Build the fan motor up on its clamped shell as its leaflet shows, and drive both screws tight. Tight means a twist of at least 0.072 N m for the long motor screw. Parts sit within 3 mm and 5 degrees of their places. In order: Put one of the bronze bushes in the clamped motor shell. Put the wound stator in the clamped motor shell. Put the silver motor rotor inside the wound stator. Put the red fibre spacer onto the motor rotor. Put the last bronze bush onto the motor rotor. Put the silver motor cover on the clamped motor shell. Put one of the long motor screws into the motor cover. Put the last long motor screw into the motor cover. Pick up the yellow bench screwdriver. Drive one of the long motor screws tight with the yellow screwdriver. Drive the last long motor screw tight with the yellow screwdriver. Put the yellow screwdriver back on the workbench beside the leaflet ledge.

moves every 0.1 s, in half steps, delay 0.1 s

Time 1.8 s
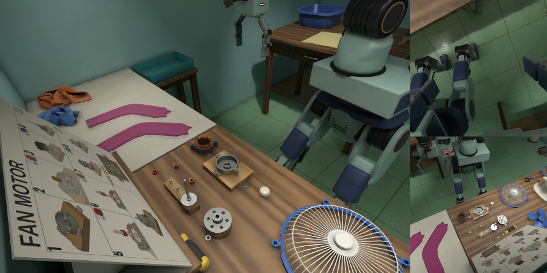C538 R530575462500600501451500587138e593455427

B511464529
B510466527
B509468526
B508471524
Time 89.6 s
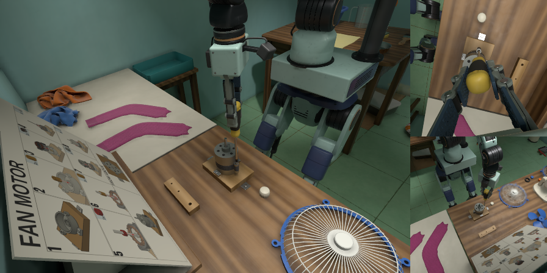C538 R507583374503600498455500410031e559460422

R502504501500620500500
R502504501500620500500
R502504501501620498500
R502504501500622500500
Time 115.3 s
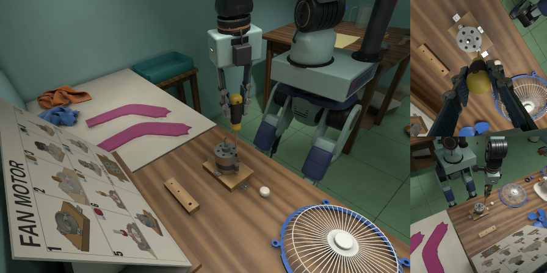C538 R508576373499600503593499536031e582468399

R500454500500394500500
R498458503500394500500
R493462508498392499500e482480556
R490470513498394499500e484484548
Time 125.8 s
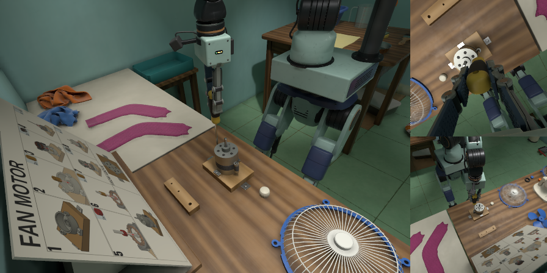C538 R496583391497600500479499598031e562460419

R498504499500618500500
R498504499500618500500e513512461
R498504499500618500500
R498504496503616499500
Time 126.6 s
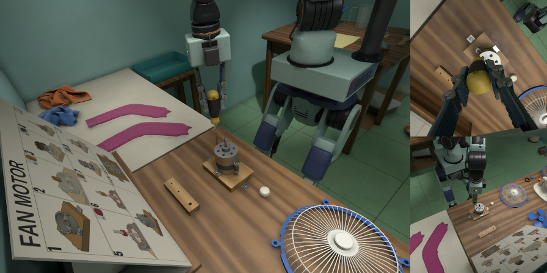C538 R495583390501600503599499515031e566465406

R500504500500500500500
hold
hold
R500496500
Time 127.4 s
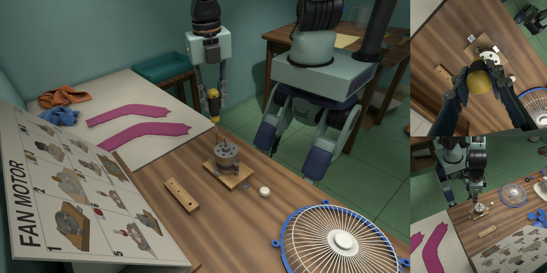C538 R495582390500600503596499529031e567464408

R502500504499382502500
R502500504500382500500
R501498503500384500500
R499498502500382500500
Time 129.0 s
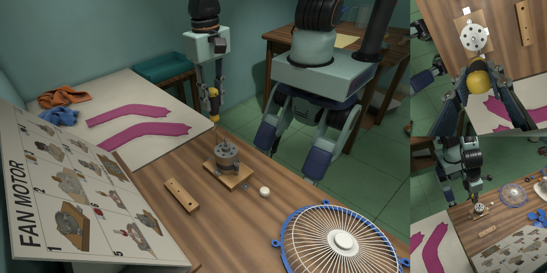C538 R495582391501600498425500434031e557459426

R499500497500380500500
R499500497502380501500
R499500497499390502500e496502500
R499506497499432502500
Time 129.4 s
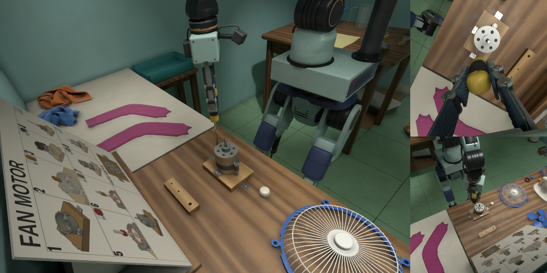C538 R494582390503600500504499400031e554460427

R500514500500484500500
R499512502500546500500
R499504502500594500500
R502502501500614500500
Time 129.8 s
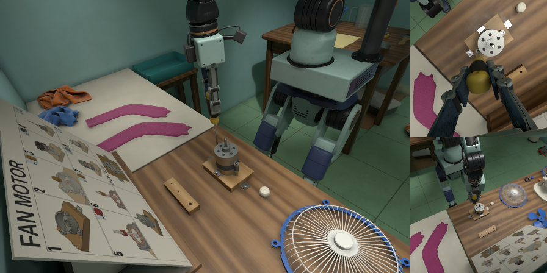C538 R494583391503600500519499402031e554460426

R502502501500620500500
R502502501498620499500
R501502503498616499500
R502502501498616499500
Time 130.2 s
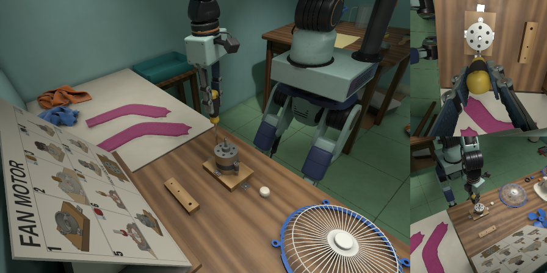C538 R495583391501600498436499423031e556460426

R502502501500618500500e515500486
R501502498500618500500
R501502498500620500500
R501504498498618499500
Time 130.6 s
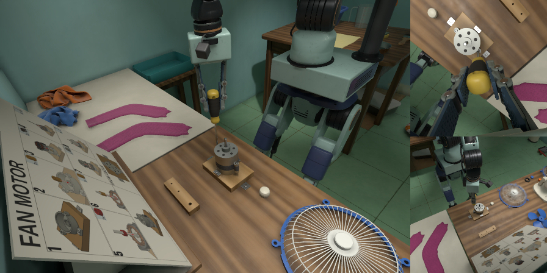C538 R495583391499600498400499501031e559460423

R501504498498616499500
R501504498500618500500
R501504498500618500500
R501504498500618500500e514508471
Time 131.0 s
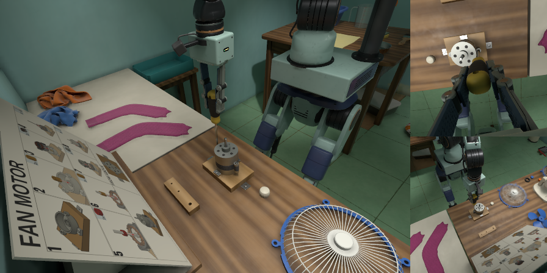C538 R496583391498600499438499579031e561460421

R499504497500618500500
R499504497500620500500
R498504499500618500500
R498504499500616500500
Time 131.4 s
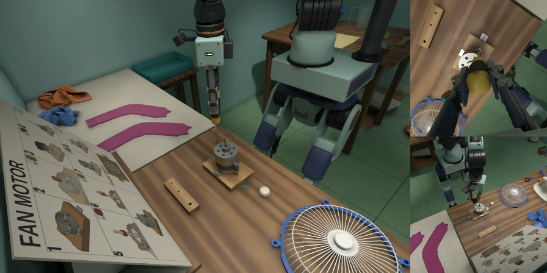C538 R496583391498600501523499597031e564462415

R498504499501618498500e513518452
R497504498501618498500
R499504497503610499500
R499504497502568501500
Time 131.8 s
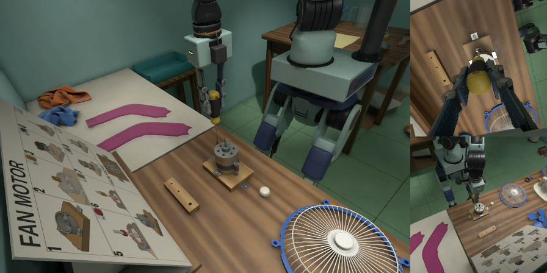C538 R495583390500600502590499543031e567465406

hold
R500504500500504500500
hold
R500502500
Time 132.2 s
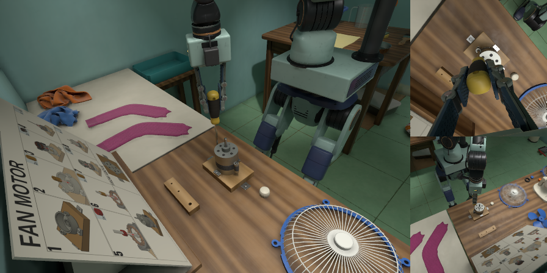C538 R495583390501600502599499514031e568466403

R500496500
R500490500500490500500
R502490501500450500500
R501496503500406500500
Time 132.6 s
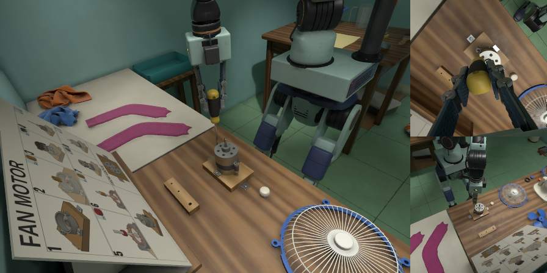C538 R495582390500600503598499521031e568466404

R501498503499386502500
R502498501499382502500
R503498502500382500500
R502500501500380500500
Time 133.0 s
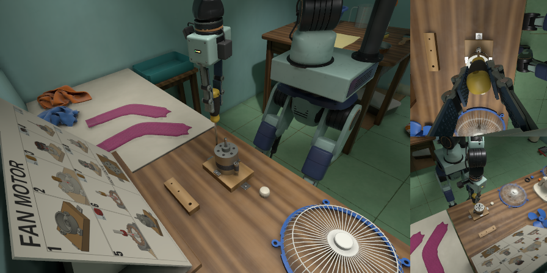C538 R495582390498600502549499587031e566462413

R501500503500382500500
R501498503500384500500
R501500503500382500500
R499500502499382502500e494498515
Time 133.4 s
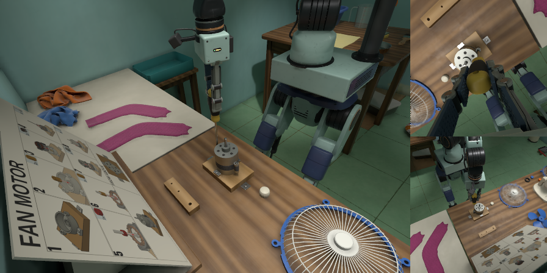C538 R495582391498600500462499593031e563460419

R499500502499382502500
R499498502500382500500
R496498502502382501500
R496500500499384502500
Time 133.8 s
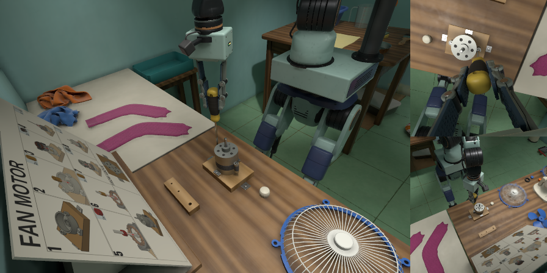C538 R495582391499600498404500528031e561460423

R498500499499380502500
R498498499499380502500
R498498499500382500500
R499500497502382501500
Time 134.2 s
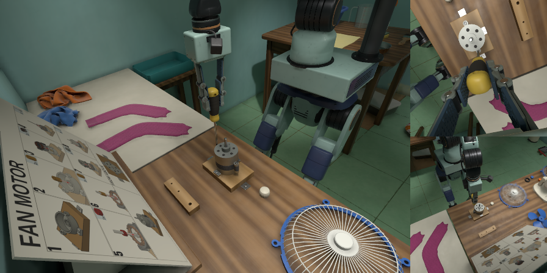C538 R495581391501600497418499443031e558459425

R499500497501384503500
R499500497499382502500
R499500497500382500500
R499502497500392500500
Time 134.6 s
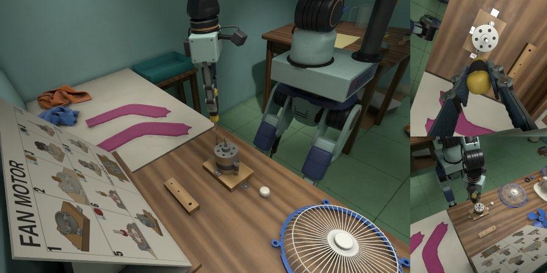C538 R495582391502600499494499400031e556460427

R499506497500432500500
R500512500500482500500
R499510502500546500500e502502488
R501504503500594500500e510500487
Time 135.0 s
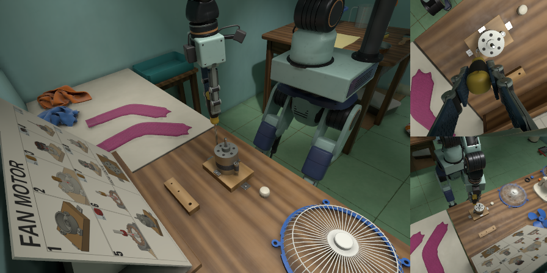C538 R494583390502600500528499404031e553460427

R501502503500614500500
R501502503500618500500
R501502503498618499500
R502502501500616500500
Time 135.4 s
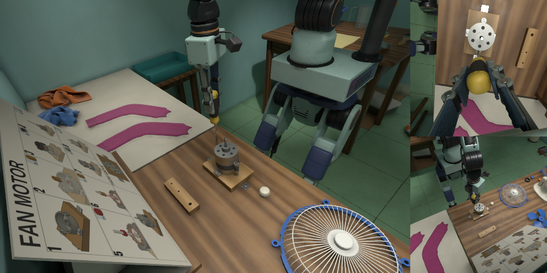C538 R495583391501600498446499416031e556460425

R502502501500618500500
R502504501500618500500e513502485
R500504500498618499500
R501504498500618500500
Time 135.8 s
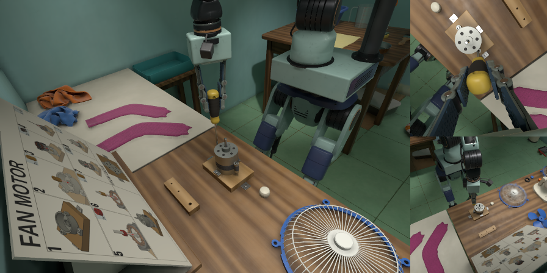C538 R495583391499600497400499490031e559460423

R501504498500616500500
R501504498500618500500
R501504498500618500500
R501504498500618500500e513506473
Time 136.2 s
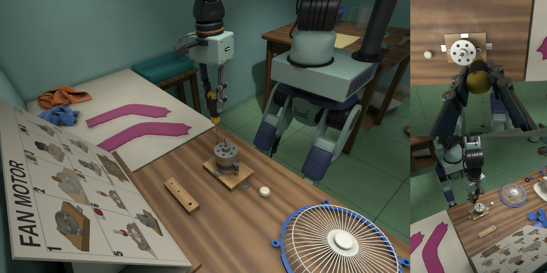C538 R495583391498600499429499571031e561460421

R501504498500620500500
R499504497500618500500
R498504499500618500500
R498504499500618500500e514514460
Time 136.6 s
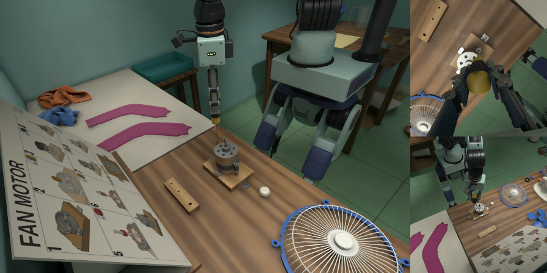C538 R496583391498600501511499599031e564461415

R498504499500620500500
R498504496503618499500
R497504498503618499500
R498504499502608501500e516524452
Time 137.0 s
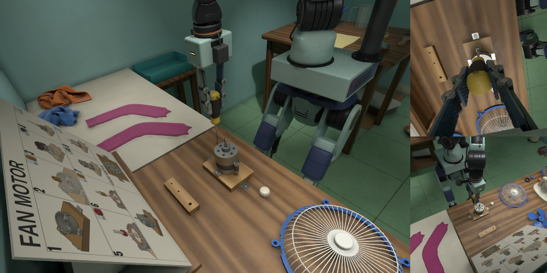C538 R495583390500600502585499553031e567465407

R500504500502568501500
R501504498502524501500
R500504500
R500504500500500500500
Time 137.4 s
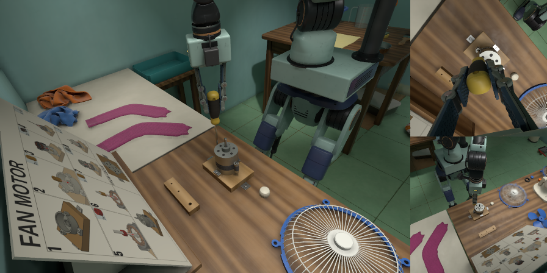C538 R495583390500600502599499514031e569468400

hold
R500496500
R500490500500490500500
R501490503500448500500
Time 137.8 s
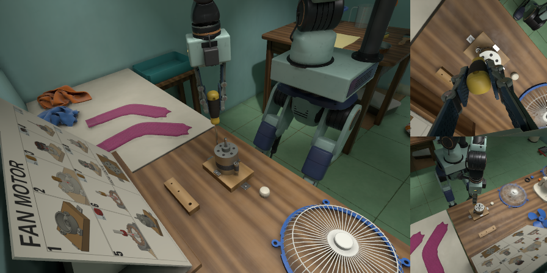C538 R495583390501600502599499514031e569468400

R502496504499406502500
R502498501499386502500
R502498501500382500500
R502498501500382500500
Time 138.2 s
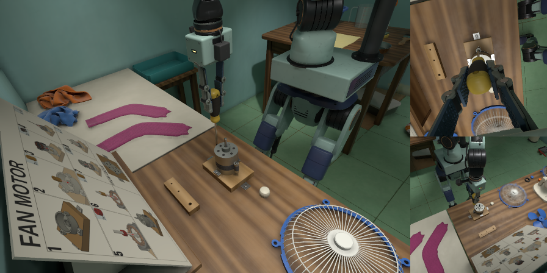C538 R495582390499600502566499575031e567464408

R502500501500384500500
R501500503500382500500
R501500503499380502500e492494526
R499498502499382502500
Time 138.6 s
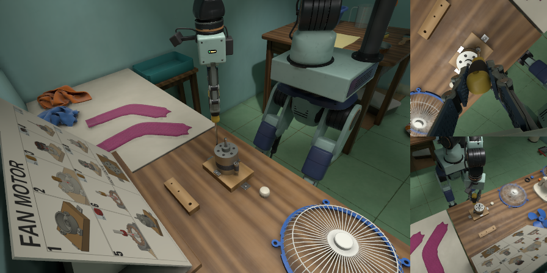C538 R495582391498600501483499599031e564461416

R501498503500382500500
R499498502500382500500
R497500501500382500500
R497500501499382502500
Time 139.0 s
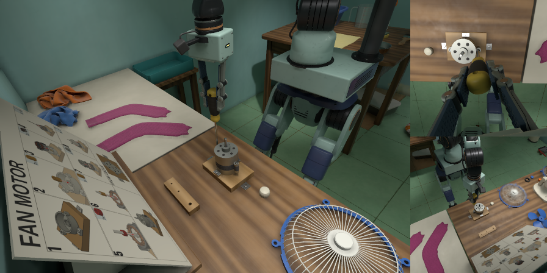C538 R495582391499600498413500549031e562460421

R497500501499382502500
R499500502501382503500
R498498499501382503500
R498498496500382500500
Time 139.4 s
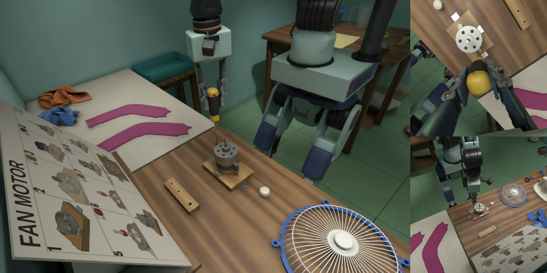C538 R495582391500600498407499463031e559460424

R499500497500382500500
R499500497500382500500
R498498499499384502500
R499500497499384502500e493502501
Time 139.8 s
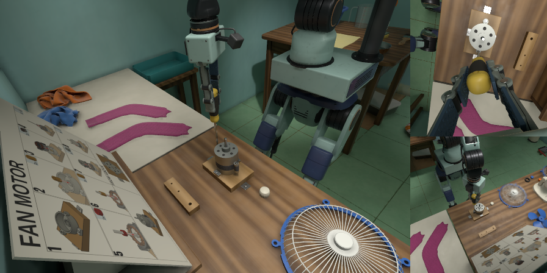C538 R495582391502600499471499404031e556460426

R499502497499390502500
R499508497500432500500
R500512500500484500500
R499510502500546500500
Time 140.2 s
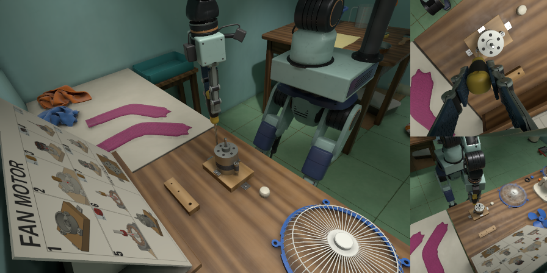C538 R494583390503600500533499406031e554460426

R502504501500594500500
R501502503500614500500
R501502503500618500500
R501504503498620499500
